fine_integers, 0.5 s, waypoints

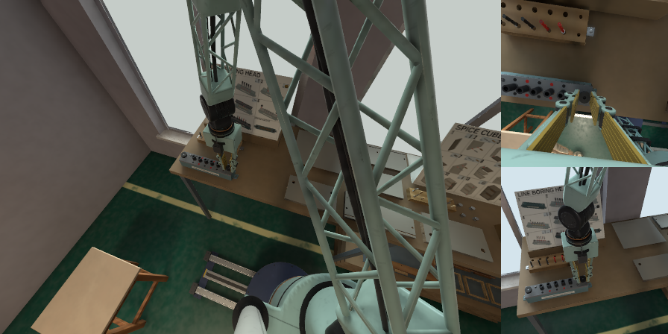R 446 480 86, 0 0 -100, 0 -100 0, 28. Base. Camera 46 233 781, 51 18 -84, 33 -94 0
44620,47977,8598,31409,29,-61,2809,0,0,0

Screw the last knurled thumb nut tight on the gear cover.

44658,47877,8690,28936,-12311,-67,43,1,1,0
